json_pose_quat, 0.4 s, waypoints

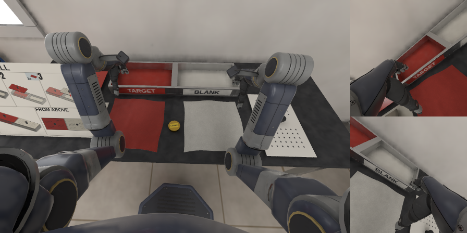R 494 -203 154, 0 0 -100, 100 0 0, 96, tips 15 -12 123, 21 106 124, 4 106 125, -13 107 122, -28 104 102. L 497 250 175, 0 0 -100, -100 0 0, 96, tips 15 12 123, 21 -106 124, 4 -106 125, -13 -107 122, -28 -104 102. Base. Head 5 57. Camera 103 4 573, 53 5 -84, 9 -100 0
{"right": {"position": [0.494, -0.203, 0.154], "rotation": [0.001, -0.707, -0.707, 0.000], "gripper": 0.096, "thumb": [0.015, -0.012, 0.123], "index": [0.021, 0.106, 0.124], "middle": [0.004, 0.106, 0.125], "ring": [-0.013, 0.107, 0.122], "little": [-0.028, 0.104, 0.102]}, "left": {"position": [0.497, 0.250, 0.175], "rotation": [0.000, 0.707, -0.707, -0.001], "gripper": 0.096, "thumb": [0.015, 0.012, 0.123], "index": [0.021, -0.106, 0.124], "middle": [0.004, -0.106, 0.125], "ring": [-0.013, -0.107, 0.122], "little": [-0.028, -0.104, 0.102]}, "base": [0.000, 0.000, 0.000], "head": [0.087, 1.002]}

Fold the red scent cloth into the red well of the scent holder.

{"right": {"position": [0.495, -0.197, 0.155], "rotation": [0.000, -0.707, -0.707, 0.002]}, "left": {"position": [0.498, 0.255, 0.174], "rotation": [0.002, 0.707, -0.707, 0.000]}, "base": [0.004, 0.035, 0.010]}
